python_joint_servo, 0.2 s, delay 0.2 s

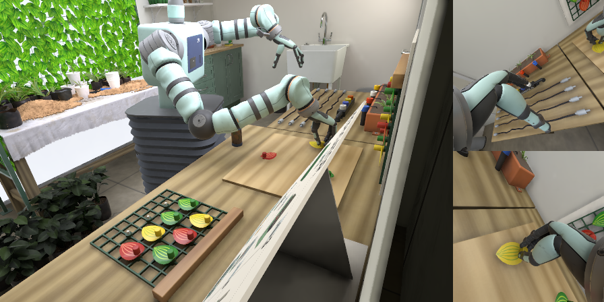R joints 37 33 -10 89 57 -91 41, 592 -283 31, 0 0 -100, 100 9 0, 5, tips 13 29 104, 21 46 105, 5 47 105. L joints 93 36 -64 111 101 -123 131, 468 -3 224, 0 0 -100, -100 0 0, 81, tips 13 10 103, 18 -89 104, 3 -90 105. Torso joints 259. Camera 500 -1109 412, -24 86 -45, 97 23 -7
right.servo_j([0.640, 0.578, -0.172, 1.552, 0.992, -1.584, 0.707])
right.gripper.move(0.005)
right.move_thumb(0.013, 0.029, 0.104)
right.move_index(0.021, 0.046, 0.105)
right.move_middle(0.005, 0.047, 0.105)
left.servo_j([1.627, 0.627, -1.110, 1.932, 1.756, -2.139, 2.289])
left.gripper.move(0.081)
left.move_thumb(0.013, 0.010, 0.103)
left.move_index(0.018, -0.089, 0.104)
left.move_middle(0.003, -0.090, 0.105)
torso.move(0.259)

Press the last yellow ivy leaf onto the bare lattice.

right.servo_j([0.621, 0.672, -0.099, 1.672, 1.168, -1.719, 0.724])
right.gripper.move(0.000)
right.move_thumb(0.014, 0.040, 0.101)
right.move_index(0.019, 0.040, 0.103)
right.move_middle(0.005, 0.041, 0.103)
left.servo_j([1.628, 0.627, -1.111, 1.933, 1.757, -2.139, 2.291])
